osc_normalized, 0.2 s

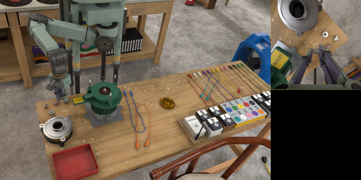R 489 -306 105, 0 1 -100, -75 -66 -1, 19. Base. Camera 1357 -430 998, -62 38 -69, 41 90 13

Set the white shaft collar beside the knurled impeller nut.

[-0.004, -0.008, -0.277, -0.007, -0.003, -0.180, 0.73, 0.000, 0.000, 0.000]
